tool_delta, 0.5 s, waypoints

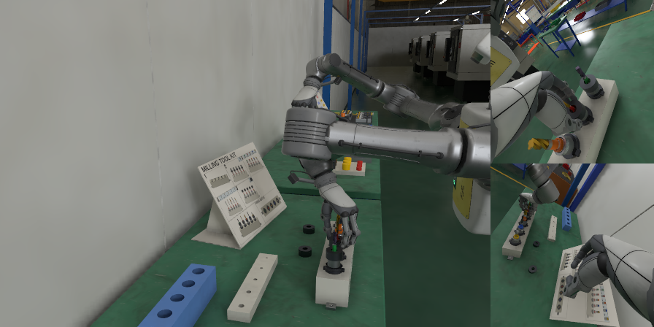R 213 272 1548, 0 100 0, -65 0 -76, 8, tips 17 34 123, 18 68 124, 7 47 80, -11 43 71. L 237 498 1076, -1 100 0, -60 -1 80, 38, tips 14 -23 134, 26 -78 135, 7 -78 135, -11 -44 66. Base. Camera 627, -1 25 97, 100 2 0

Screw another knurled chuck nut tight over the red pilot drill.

R500501500500500500501t500500500i499500500m500500500r500500500 L501500500500500373503t500501500i500499500m500499500r500500501 B500500500
